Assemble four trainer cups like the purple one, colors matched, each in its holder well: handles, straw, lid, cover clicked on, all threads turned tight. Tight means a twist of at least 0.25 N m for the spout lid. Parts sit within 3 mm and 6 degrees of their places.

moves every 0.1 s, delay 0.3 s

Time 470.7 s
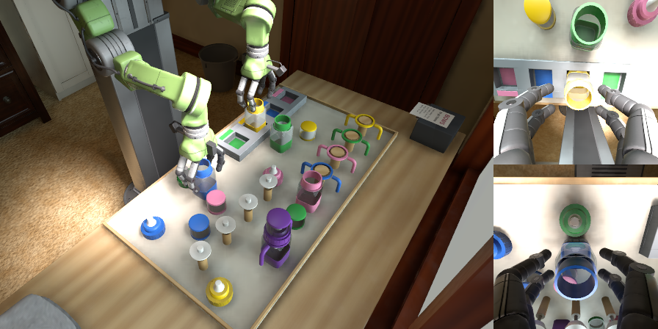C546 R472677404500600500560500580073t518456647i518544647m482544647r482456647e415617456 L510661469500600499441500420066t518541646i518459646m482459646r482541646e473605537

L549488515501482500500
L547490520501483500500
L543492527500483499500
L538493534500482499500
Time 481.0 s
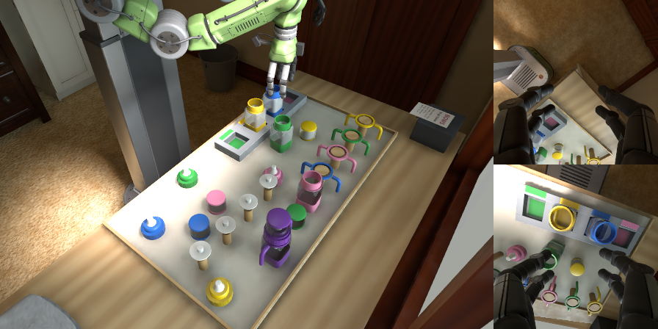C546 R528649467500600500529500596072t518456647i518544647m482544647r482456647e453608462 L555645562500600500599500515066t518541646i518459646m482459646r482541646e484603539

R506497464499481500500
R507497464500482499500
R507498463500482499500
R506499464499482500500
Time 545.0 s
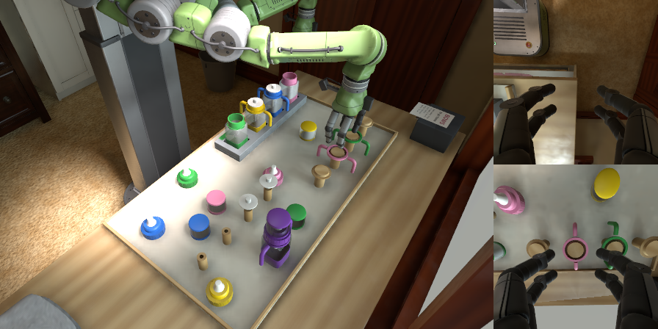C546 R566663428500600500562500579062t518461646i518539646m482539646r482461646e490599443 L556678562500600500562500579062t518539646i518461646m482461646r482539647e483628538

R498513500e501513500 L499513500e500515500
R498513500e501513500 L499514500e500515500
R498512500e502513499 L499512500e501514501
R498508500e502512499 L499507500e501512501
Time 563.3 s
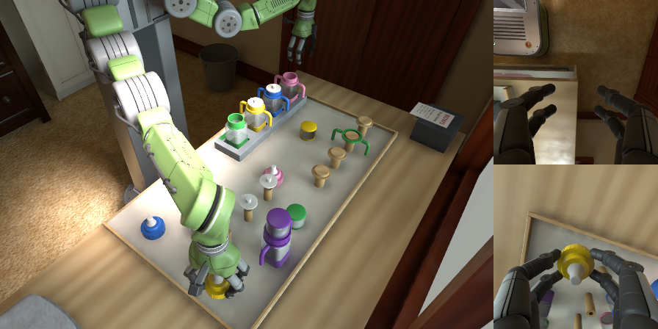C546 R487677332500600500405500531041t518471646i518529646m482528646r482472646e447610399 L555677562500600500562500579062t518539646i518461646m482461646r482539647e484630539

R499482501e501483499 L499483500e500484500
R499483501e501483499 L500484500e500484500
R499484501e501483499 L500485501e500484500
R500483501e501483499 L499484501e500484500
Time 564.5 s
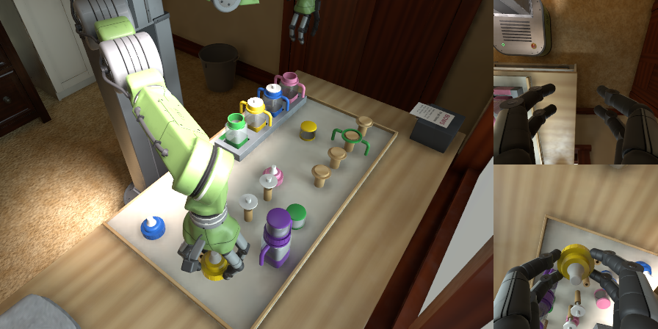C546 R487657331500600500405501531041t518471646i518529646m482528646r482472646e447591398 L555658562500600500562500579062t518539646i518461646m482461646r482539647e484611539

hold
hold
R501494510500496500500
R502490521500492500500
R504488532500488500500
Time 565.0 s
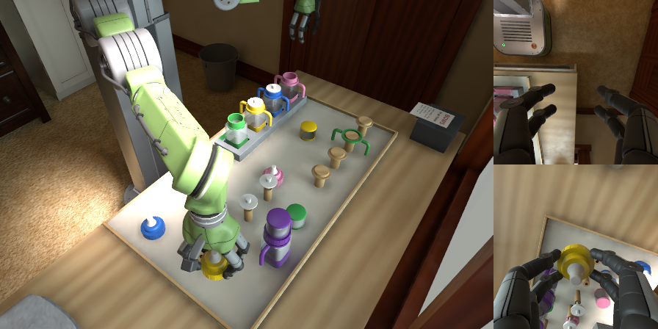C546 R487657332500600500405500531041t518471646i518529646m482528646r482472646e447589399 L555657562500600500562500579062t518539646i518461646m482461646r482539647e484609538

R505486539500485501500
R506485543500483501500
R507487546501482500500
R507489547501481500500
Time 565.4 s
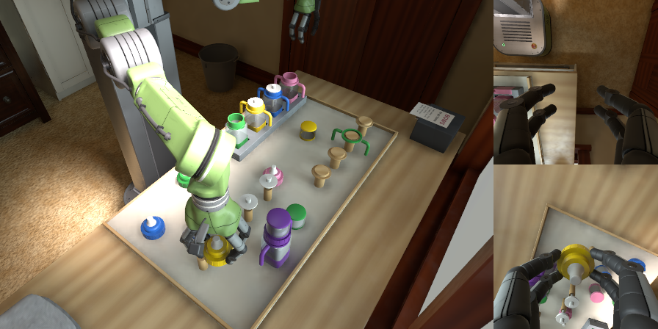C546 R488654339501600499402501520041t518471646i518529646m482528646r482472646e446592405 L555657562500600500562500579062t518539646i518461646m482461646r482539647e484609538

R507489546501481501500
R506491546501482501500
R506493546501482500500
R506494547501481500500
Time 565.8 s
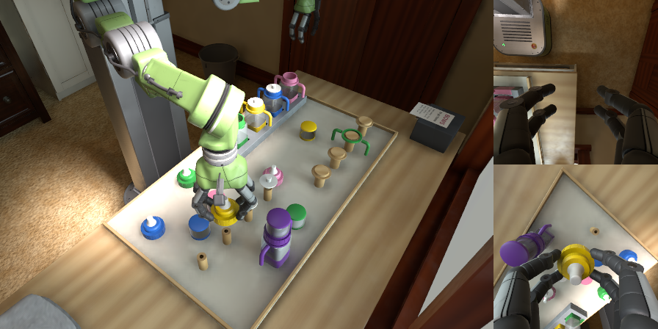C546 R491649359501600499400501493041t518471646i518529646m482528646r482472646e443595420 L555657562500600500562500579062t518539646i518461646m482461646r482539647e484609538

R507495546501481501500
R507497546501481501500
R506498546501481500500
R506499546501482500500
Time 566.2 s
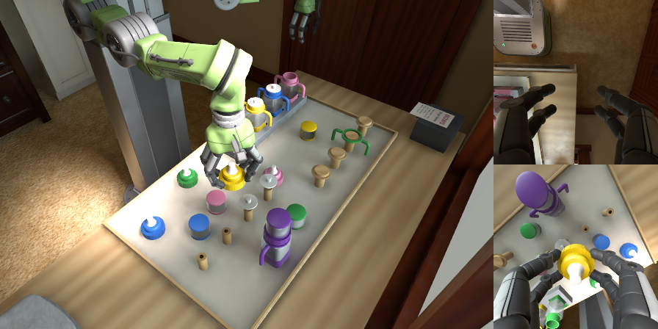C546 R494645379501600499406500466041t518471646i518529646m482528646r482472646e439596432 L555657562500600500562500579062t518539646i518461646m482461646r482539647e484609538

R506500546501482500500
R506500546501482500500
R506501546501482500500
R506502545501481500500
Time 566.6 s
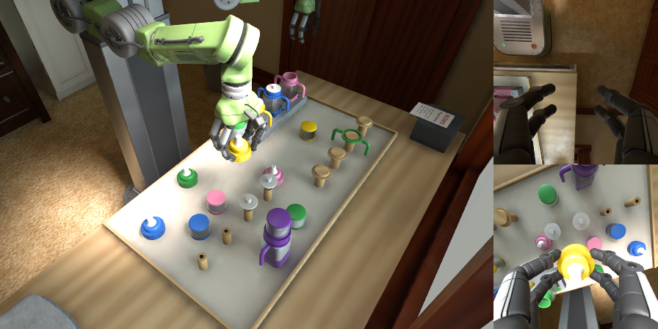C546 R498644399500600499419499441041t518471646i518529646m482528646r482472646e435596443 L555658562500600500562500579062t518539646i518461646m482461646r482539647e484609538

R506503545501481501500
R506504545501482500500
R506505545501482500500
R506505546501482500500
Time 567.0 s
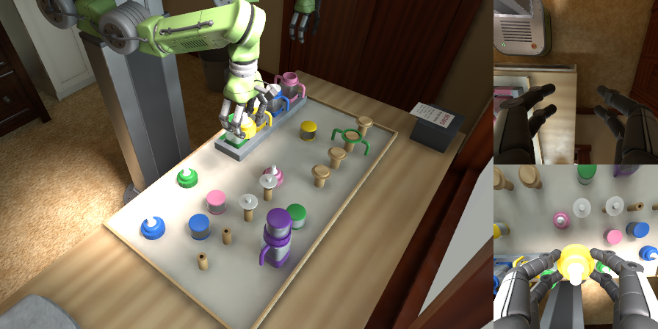C546 R501645422500600499442499419041t518471646i518529646m482528646r482472646e431599451 L555657562500600500562500579062t518539646i518461646m482461646r482539647e484609538

R506506546501482500500
R505507545501482500500
R505508544501482500500
R505508539501484499500
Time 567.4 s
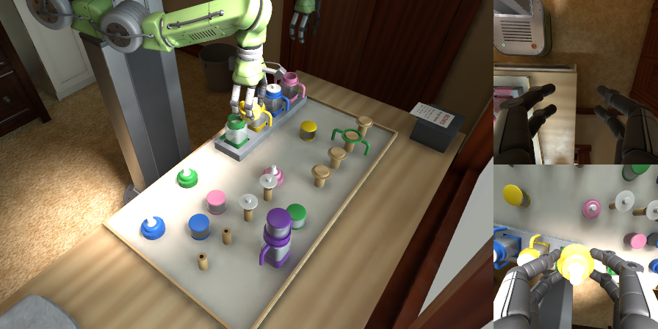C546 R504647439500600499463499407041t518472646i518529646m482528646r482472646e430600455 L555658562500600500562500579062t518539646i518461646m482461646r482539647e484609538

R504507533501486499500
R503506526500489500500
R502504519500493500500
R500503511501496499500
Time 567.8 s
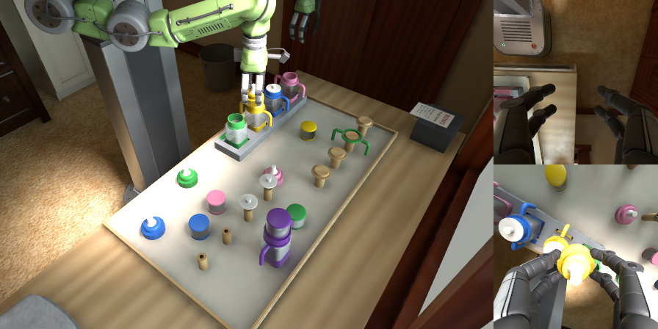C546 R507651458500600499489499401041t518472646i518529646m482528646r482472646e431601458 L555658563500600500562500579062t518539646i518461646m482461646r482539647e484609538

R500501506501498499500
hold
R499499500
hold
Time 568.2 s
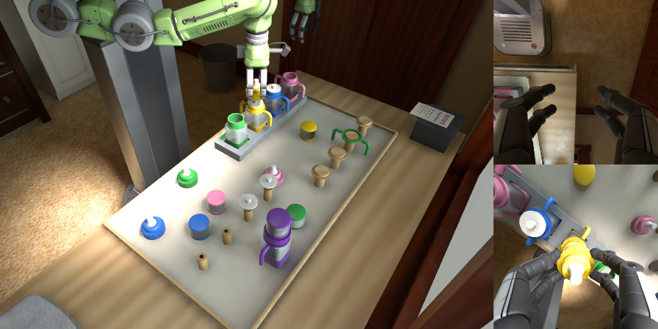C546 R509653468500600499502499400041t518472646i518529646m482528646r482472646e433602460 L555658563500600500562501579062t518539646i518461646m482461646r482539647e484609538

hold
hold
R498499500500499500500
R498500499
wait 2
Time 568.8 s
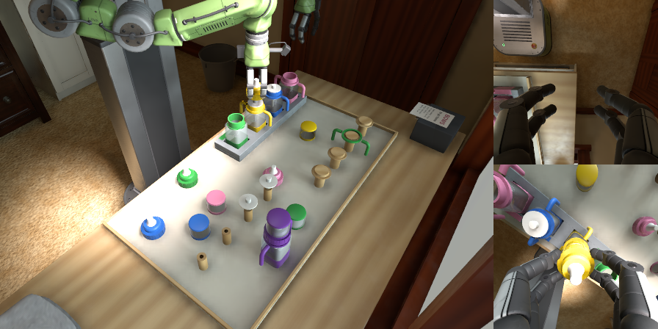C546 R509653468500600500502500400041t518472646i518529646m482528646r482472646e433602460 L555658563500600500562501579062t518539646i518461646m482461646r482539647e484609538

hold
R501504499500500505500
R504510499499500510500
R505512500499500511500
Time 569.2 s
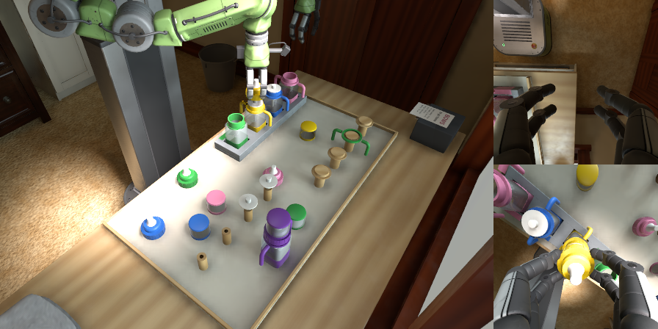C546 R509653468500600500503500400041t518472646i518529646m482528646r482472646e433602460 L555658563500600500562500579062t518539646i518461646m482461646r482539647e484609538

R503512501499500510500
R500509500499500506500
R498504500
R494501500500500500500t500512497m499482495r499516496
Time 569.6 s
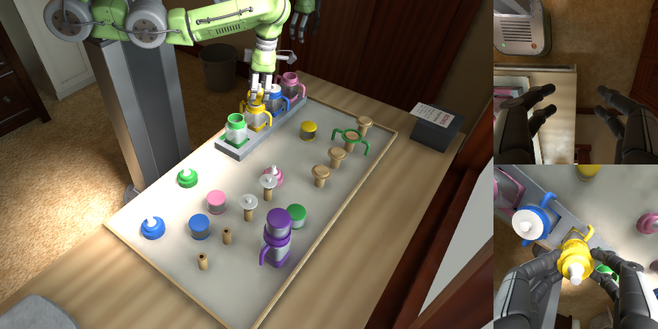C546 R510658468484599499503499400041t518472646i518529646m482528646r482472646e443600461 L556658563500600500562500579062t518539646i518461646m482461646r482539647e484609538

R492501499i499481494m499482495r499516495
R494501499501500496500e488510499 Le501499500
R496501499501500492500
R496501499501500490500
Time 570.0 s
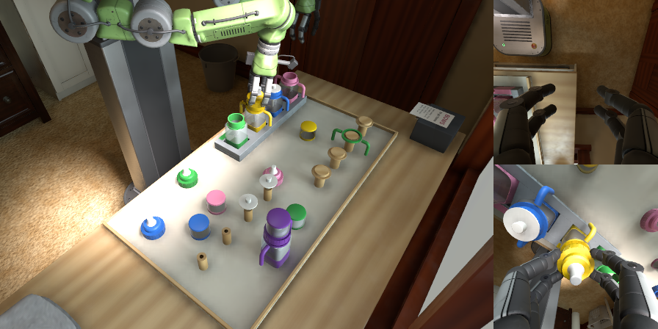C546 R509660468482598498503499400041t519471646i518529646m482528646r482472646e444600461 L555657563500600500562500579062t518539646i518461646m482461646r482539647e484609538

R497501500501500490500
R498503500501501493500
R499504500500501495500
R499504500
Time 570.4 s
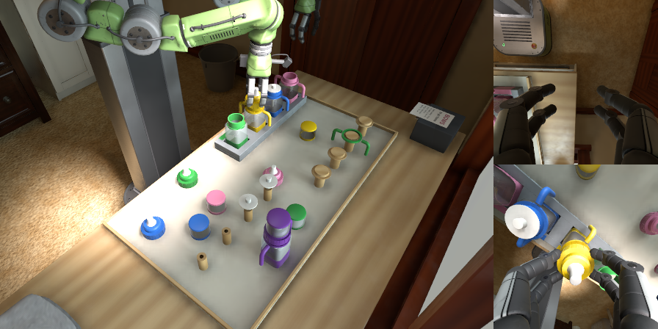C546 R508660467494600499503500400041t519471646i518528646m482528646r482472646e437605461 L555657563500600500562501579062t518539646i518461646m482461646r482539647e484609538

R500502500
hold
hold
R499501500500522500500
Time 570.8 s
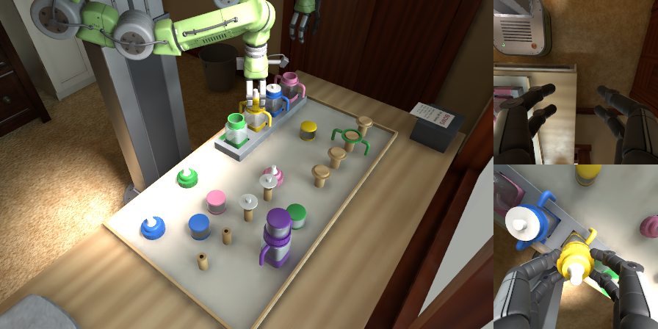C546 R508662468500600500502500400041t519471646i518528646m482528646r482472646e432608460 L555657563500600500562501579062t518539646i518461646m482461646r482539647e484609538

R499501500500544500500
R499501500500552500500
R499502500500553500500
R499501500500553500500
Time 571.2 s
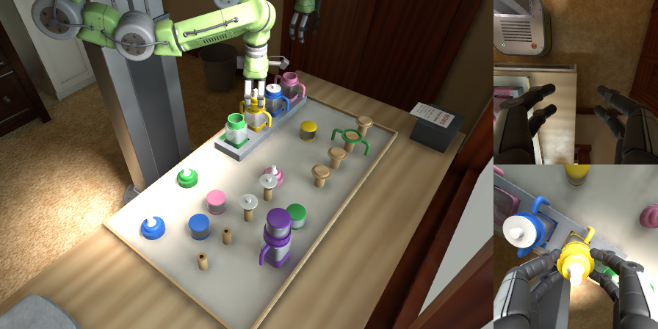C546 R509662468500600500471500404041t519471646i518528646m482528646r482472645e432609460 L555658563500600500562500579062t518539646i518461646m482461646r482539647e484609538

R499501500500553500500
R500502500500553500500
R500501500500553500500
R500501499500553500500
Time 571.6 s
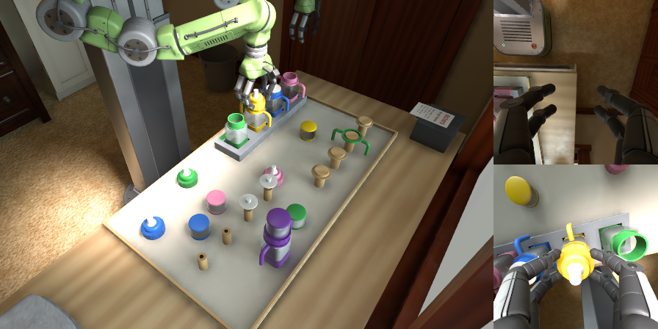C546 R509662468500600500411500454041t519471646i518528646m482528646r482472645e433613460 L555657563500600500562500579062t518539646i518461646m482461646r482539647e484609538

R500502499500553500500
R500502499500554500500
R500501499500554500500
R500501499500553500500
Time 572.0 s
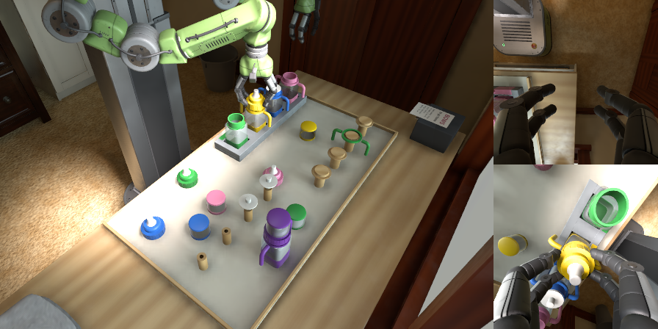C546 R509662468500600500402500522041t519471646i518529646m482528646r482472645e434616460 L555657563500600500562500579062t518539646i518461646m482461646r482539647e484609538

R500502499500553500500
R499502498500553500500
R499502498500553500500
R499502498500553500500
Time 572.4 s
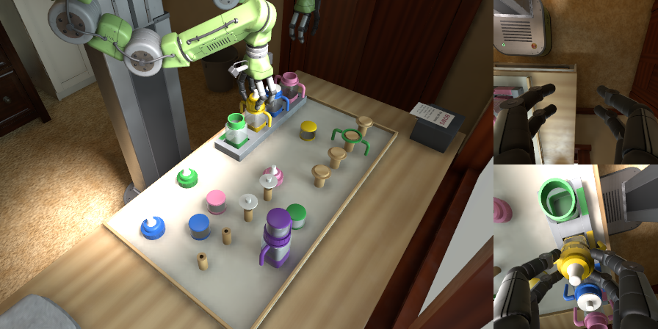C546 R509662468500600500448500585041t519471646i518529646m482528646r482472645e435620461 L555657563500600500562500579062t518539646i518461646m482461646r482539647e484609538

R499502498500554500500e500503500
R499502498500554500500
R498502498500553500500e500502500
R498502498500553500500
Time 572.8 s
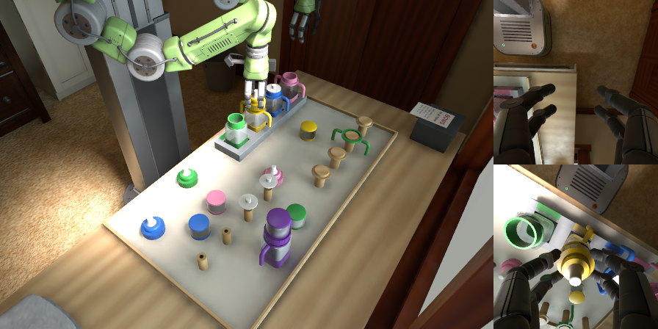C546 R509662467500600500534500594041t519471646i518528646m482528646r482472645e436623461 L555658563500600499562501579062t518539646i518461646m482461646r482539647e484609538

R498502499500553500500e500502500
R498502499500554500500e500500500
R498502499500554500500
R498502498500553500500
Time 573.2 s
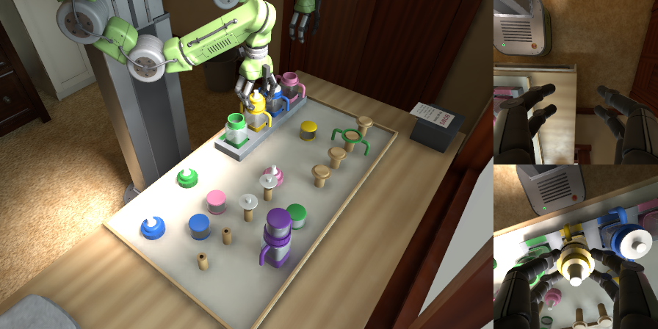C546 R509663467500600500586500550041t519471646i518528646m482528646r482472645e436624461 L555658563500600499562501579062t518539646i518461646m482461646r482539647e484608538

R498502499500549500500
R498502499500531500500
R499502499500512500500
hold
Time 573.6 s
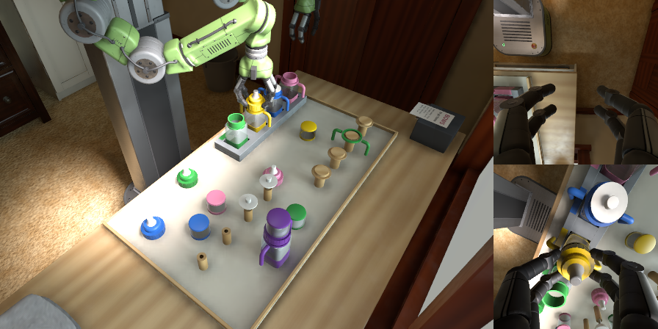C546 R509663467500600500594500466041t519471646i518528646m482528646r482472645e436626461 L555657563500600500562501579062t518539646i518461646m482461646r482539647e484608538

hold
Rt500509498i500486497m500487497r500512498
Rt500503499i500495499m500496499r500504499
Rt500499500i500501500m500501500r500499500
Rt500499500i500501500m500501500r500499500
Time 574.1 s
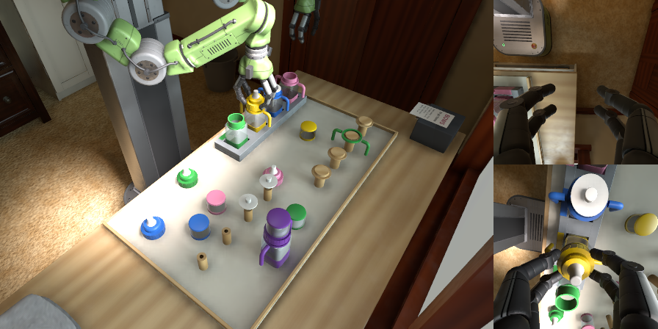C546 R509663467500600500590500456043t519470646i518529646m482528646r482471646e436627461 L555658563500600500562501579062t518539646i518461646m482461646r482539647e484608538

Rt500499500i500502500m500502500r500499500
R498501499t500498500i500502500m500502500r500498500
Rt500495500i500505500m500506500r500495500
Rt499494500i500506500m500506500r500494500
Rt499496501r500496501
Rt499499501i500502501
